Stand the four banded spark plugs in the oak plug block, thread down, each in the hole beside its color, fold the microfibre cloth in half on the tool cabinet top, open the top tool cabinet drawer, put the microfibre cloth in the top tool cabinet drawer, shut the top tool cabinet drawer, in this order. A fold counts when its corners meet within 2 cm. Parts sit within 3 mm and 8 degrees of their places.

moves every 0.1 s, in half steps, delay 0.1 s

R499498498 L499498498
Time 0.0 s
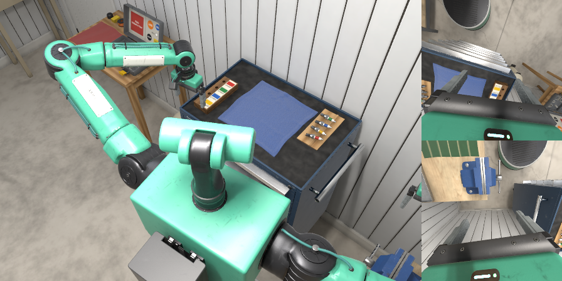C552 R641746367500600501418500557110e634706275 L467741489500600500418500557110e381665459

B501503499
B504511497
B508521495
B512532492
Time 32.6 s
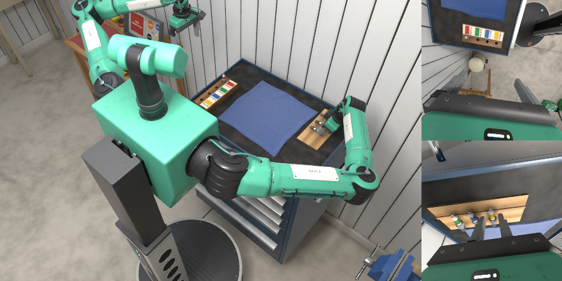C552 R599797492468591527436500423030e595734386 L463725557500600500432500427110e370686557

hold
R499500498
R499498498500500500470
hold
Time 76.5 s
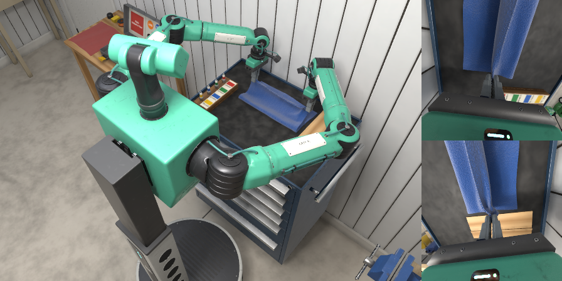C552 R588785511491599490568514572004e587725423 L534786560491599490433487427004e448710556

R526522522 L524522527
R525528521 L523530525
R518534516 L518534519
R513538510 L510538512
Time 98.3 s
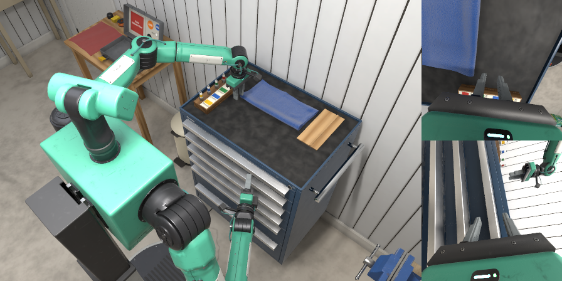C552 R521814445517501599501400501050e494791302 L515784534500600500432500427026e425708521

hold
hold
R499498498
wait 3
R500498510
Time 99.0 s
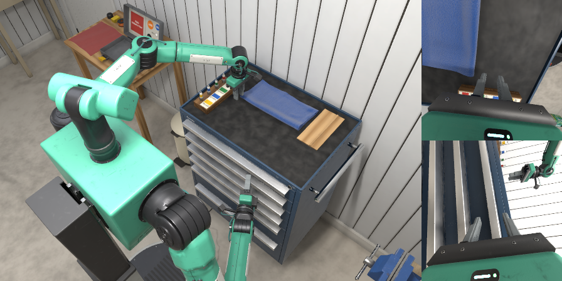C552 R521815445517500599500400500050e494791302 L515784534500600500432500427026e425708521

R501498523
R503496542e516514539
R506496552e522514549
R506496552e522514549
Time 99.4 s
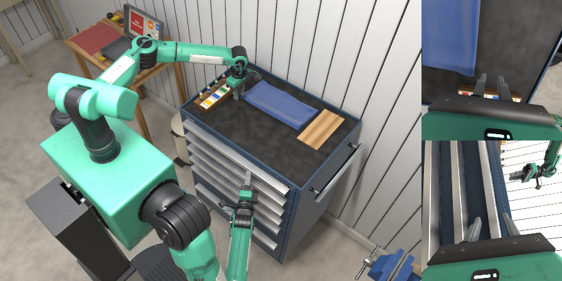C552 R522815452516500599500400500050e495793306 L515784534500600500432500427026e425708521

R504498543e520512543
R504498530e514508533
R501498520e511504522
Re506502513
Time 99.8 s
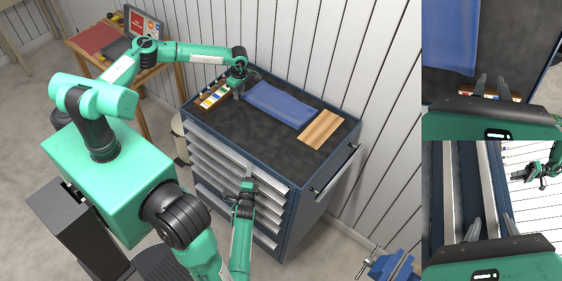C552 R523814460516500599500400500050e499795315 L515784534500600500432500427026e424708521

hold
hold
R499498498500502500460
R499498498500502500460
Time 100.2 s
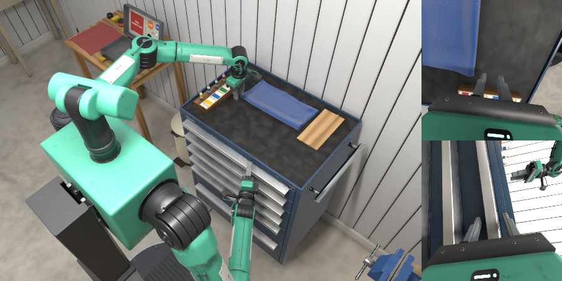C552 R523815461517500599500400500050e499795316 L515784534500600500432500427026e424708521

R499498498502500499460
R499498498502500499475
hold
hold
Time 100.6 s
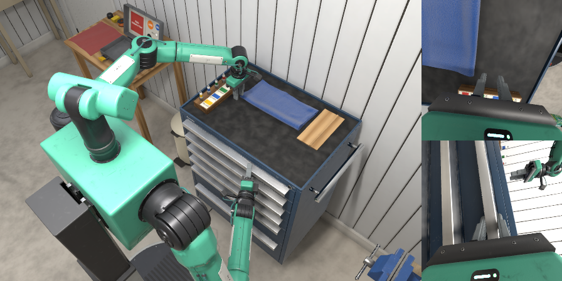C552 R523814461517499599500400499024e498796316 L515784534500600500432500427026e424708521

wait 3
R495500494
R487500487e505496491
R474500472e500492474
R458500455e488488460
R438500434499498498500e477482441
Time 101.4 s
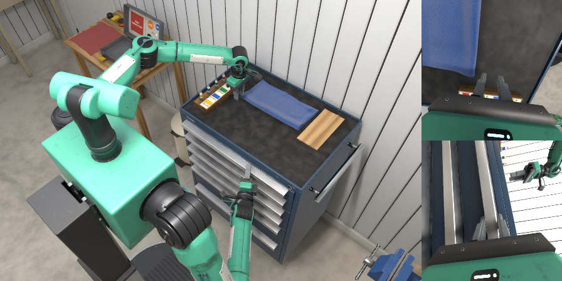C552 R521814459518499598500400499024e499795314 L515785534500600500432500427026e424708521

R428500422e468478433
R426498419e463476430
R426498419e461472431
R426498419e464466431
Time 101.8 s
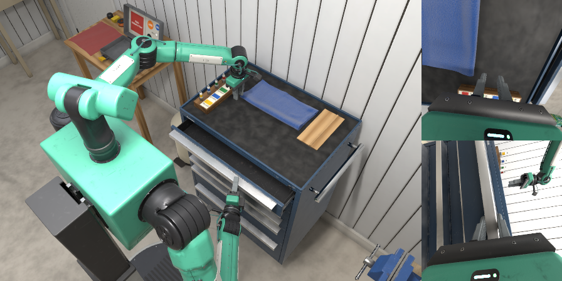C552 R507814443517500598500400500024e491791300 L515784534500600500432500427026e424708521

R427498420 L499498498
R426498419
R424498417
R427498420e488454445
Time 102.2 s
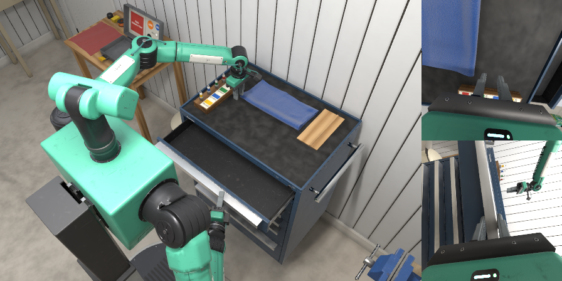C552 R491815426517500599500400500024e483783286 L515784534500600500432500427026e424708521

R429496423500500500500e496456451
R440496433
R450496445
R467496463
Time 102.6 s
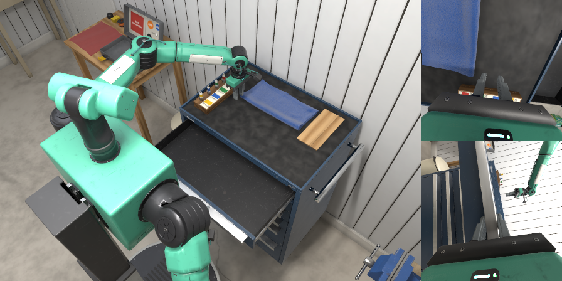C552 R478815411517500599500400500024e481774275 L515784534500600500432500427026e425708521

R481496477
R492496491
hold
hold
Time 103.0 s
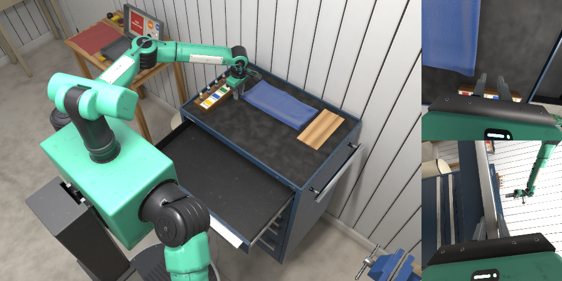C552 R474815408517500599500400500024e479771272 L515784534500600500432500427026e425708521

R499496498500500500520
hold
hold
hold
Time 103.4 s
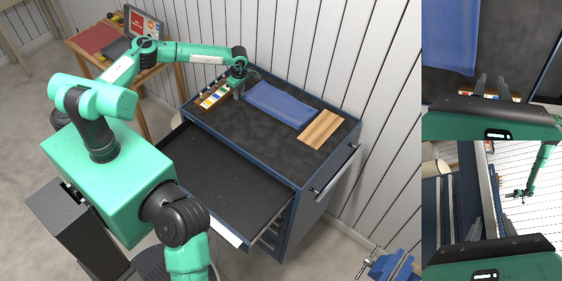C552 R474814407517499599500400499044e479771272 L515784534500600500432500427026e425708521

R498500494
R496500483
R494498464
R490494446
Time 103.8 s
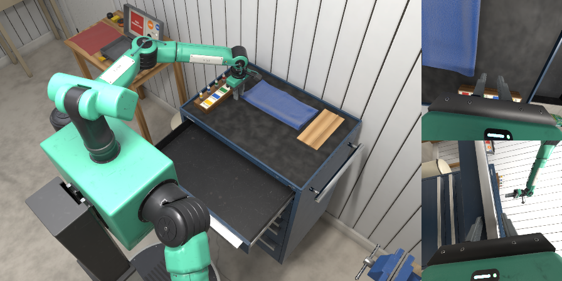C552 R474814405517500599500400500044e480770271 L515784534500600500432500427026e425708521

R488480438e536454471
R489460442e540446467
R495436463500500500500e529446469
R500416490498500501500
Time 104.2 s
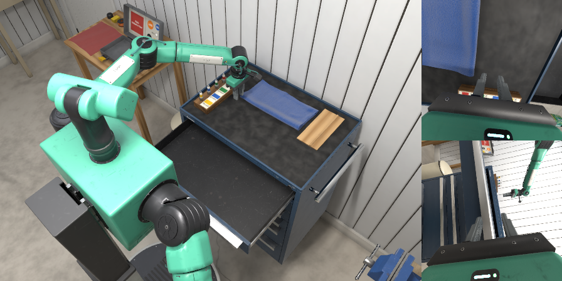C552 R472809393517500599500400500044e486760265 L515784534500600500432500427026e425708521

R512416518497498505497
R529432541492494512500
R545456558487490519500
R561476571482486525500 L500500503
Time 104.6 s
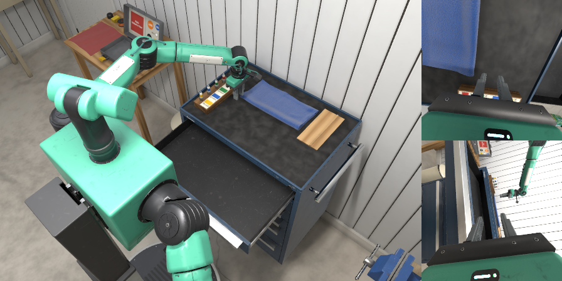C552 R476794398514506599507400505041e488752260 L515784534500600500432500427026e425708521

R566484578480484529500 L499500506502500499500
R564488574480484529500e379598558 L499502508
R561490571479486528497e405616589 L499502511503500497503
R567494572476486527500e479618610 L501502514503502497500
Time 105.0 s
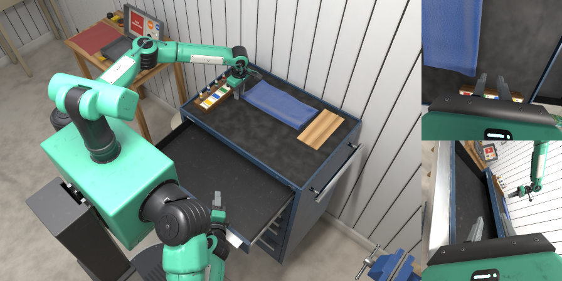C552 R491791414500521598526405520038e474765267 L516785535501600501432501427026e425709521

R572494575476486530500e551608619 L506504516503502497500
R573494577476486530500e601586619 L507506515503500497500
R573494577476484530500e626562619 L504506515503500497500
R571492577477484529500e632540620 L503502516503502497500
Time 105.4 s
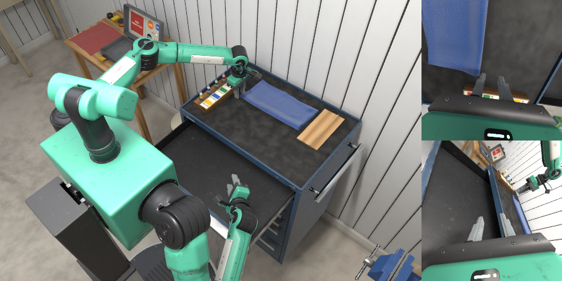C552 R506789431484535592542418539038e480787291 L517786539503600503431504427029e426710520

R569490575477484529496e629522619 L501502514502502496500
R569488575477486529500e621508618 L501502514502500496503
R572486575476486527500e610496622 L501504517505500496500
R572488575475490523500 L503504516
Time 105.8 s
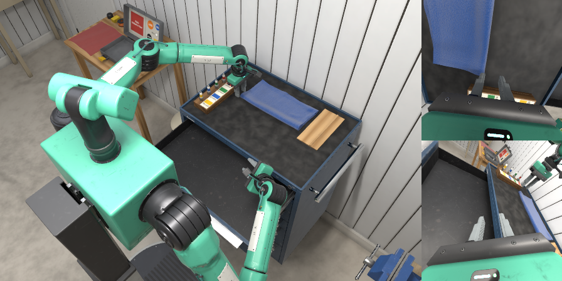C552 R521787447465544583553437556034e507793315 L518787542505600504431507428032e426710520

R573492577471496516500 L503504513503500497500
R576498577464504504500 L501504514503500497500
R581504576460512492500e578456614 L501504517503502497500
R582508575455518480500e568450618 L501504517503502497500
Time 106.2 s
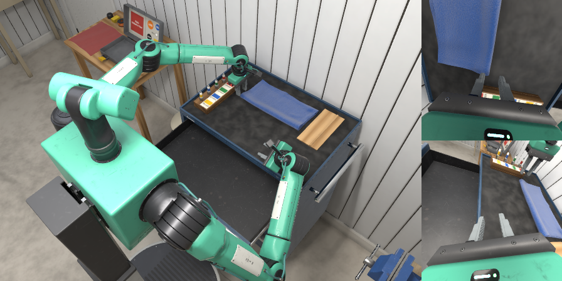C552 R537786464459558570557456570034e527787339 L519789546506600507431509428032e427711520

R582510575453522474500e561440621 L501504514502500496503
R584508574452522470500e553430625 L501504514502500496500
R587508574452522470500e543422631 L503502513503502497500
R585508572452522470500e529416636 L502502512503502497500
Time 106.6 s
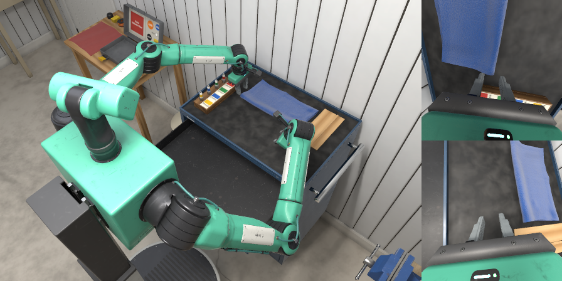C552 R555789480480584550561471574034e540775364 L520790549509599508430512429035e427712519

R583506569453522471500e515408641 L501500507503500497500
R575502563456520474500e499404638
R563500552463516476500
R545500536475512482500
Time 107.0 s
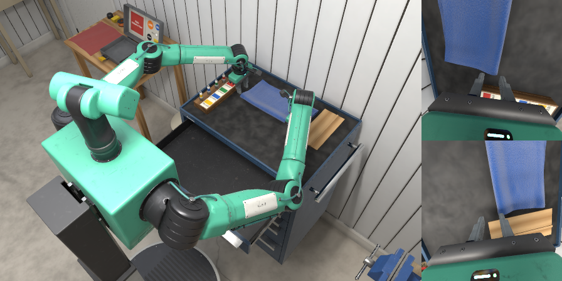C552 R572790494502598520568484572034e544757392 L520790551510599510430514430035e427713519

R526500520485506489500
R509500505493502495500
hold
hold
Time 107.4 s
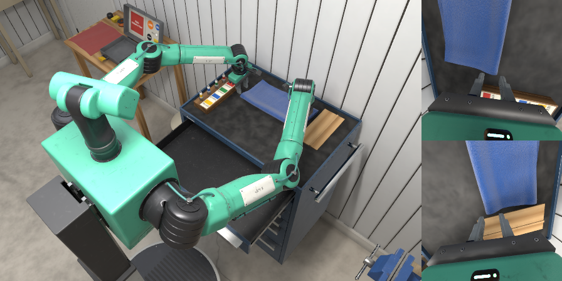C552 R577790498509599509570487570034e541746404 L520790551510599510430514430035e427713519

R497500500502500499500 L499498498
hold
hold
hold
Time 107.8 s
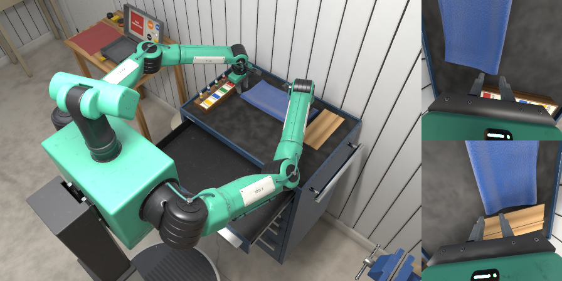C552 R577790499510599510570486570034e541746404 L520790551510599510430514430035e427713519

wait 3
R497510497 L499510496
R496526498 L499526496
R494542499 L501542494
R494546502 L502548493
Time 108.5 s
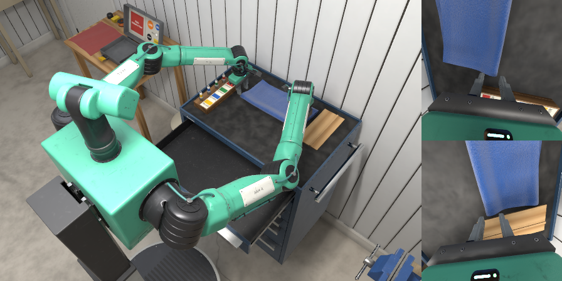C552 R577793498510599510570486570034e541747404 L521793551510599510430514430035e428714519

R496542501 L501542494
R497530500 L499530496
R497518497 L497518497
R497512497 L497512497
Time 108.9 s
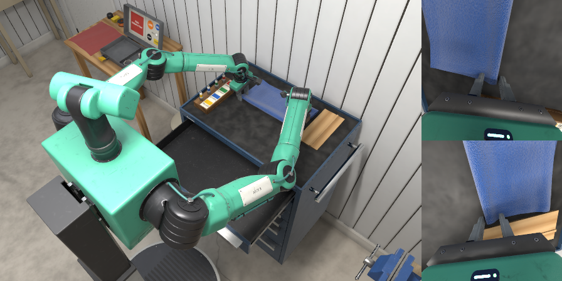C552 R577802499510599510570486570034e539749405 L521802550510599510430514430035e430720517

L497512497
hold
hold
R499508496 L497508497
